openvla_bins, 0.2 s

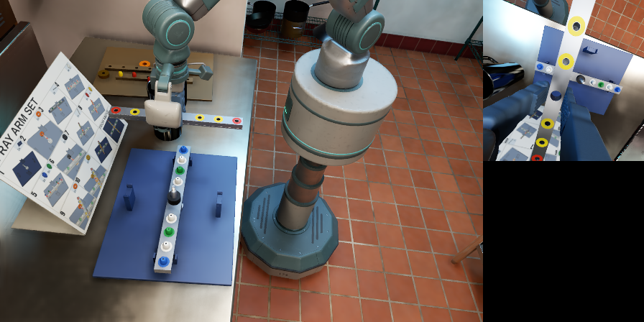R -157 -98 855, -8 64 76, -3 76 -64, 26. Base. Camera 1777, 10 -64 -76

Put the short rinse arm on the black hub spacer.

124 164 120 128 128 128 30 128 128 128
